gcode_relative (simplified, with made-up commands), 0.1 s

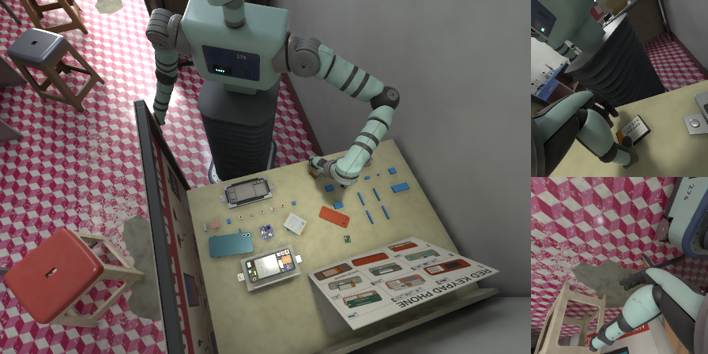R 185 -491 468, 81 -51 -27, 3 50 -87, 81, tips 13 -10 103, 18 89 104, 3 90 105. L 302 370 845, -11 7 -99, 54 84 0, 23, tips 13 -14 91, 14 -64 91, 5 -36 62. Base. Camera 800 199 1759, -42 -2 -91, -17 98 6

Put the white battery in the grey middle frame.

T2 G91 G1 X-0.3 Y0.2 Z-4.8 A0.0 B0.0 C0.2 S23.7
